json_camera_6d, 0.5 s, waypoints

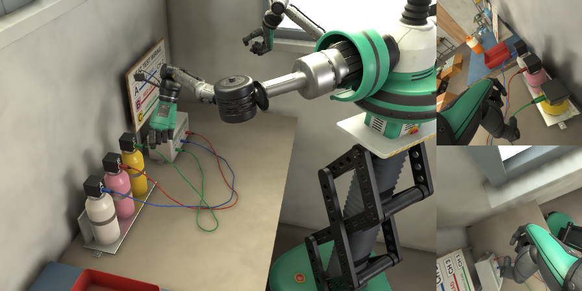R 111 -373 1501, -81 47 36, 55 35 76, 14, tips 17 26 106, 17 68 108, 7 43 74, -10 40 66, -21 39 60. L -195 -15 1246, -13 71 69, 18 -67 72, 33, tips 16 -14 108, 15 -80 109, 6 -44 74, -10 -41 65, -22 -40 58. Base. Camera 989, 0 -80 -60
{"right": {"position": [0.111, -0.373, 1.501], "rotation": [-0.231, -0.812, 0.535, 0.546, 0.347, 0.762], "gripper": 0.014, "thumb": [0.017, 0.026, 0.106], "index": [0.017, 0.068, 0.108], "middle": [0.007, 0.043, 0.074], "ring": [-0.010, 0.040, 0.066], "little": [-0.021, 0.039, 0.060]}, "left": {"position": [-0.195, -0.015, 1.246], "rotation": [-0.976, -0.212, 0.041, 0.176, -0.671, 0.720], "gripper": 0.033, "thumb": [0.016, -0.014, 0.108], "index": [0.015, -0.080, 0.109], "middle": [0.006, -0.044, 0.074], "ring": [-0.010, -0.041, 0.065], "little": [-0.022, -0.040, 0.058]}, "base": [0.000, 0.000, 0.000]}

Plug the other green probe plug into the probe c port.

{"right": {"position": [0.111, -0.373, 1.501], "rotation": [-0.230, -0.813, 0.535, 0.546, 0.347, 0.762], "gripper": 0.015, "thumb": [0.017, 0.026, 0.106], "index": [0.017, 0.067, 0.108], "middle": [0.007, 0.043, 0.074], "ring": [-0.010, 0.041, 0.065], "little": [-0.021, 0.039, 0.060]}, "left": {"position": [-0.118, -0.014, 1.221], "rotation": [-0.978, -0.204, 0.046, 0.175, -0.673, 0.719], "gripper": 0.033, "thumb": [0.015, -0.015, 0.109], "index": [0.015, -0.079, 0.109], "middle": [0.007, -0.044, 0.073], "ring": [-0.010, -0.041, 0.066], "little": [-0.022, -0.040, 0.059]}, "base": [0.000, 0.000, 0.000]}
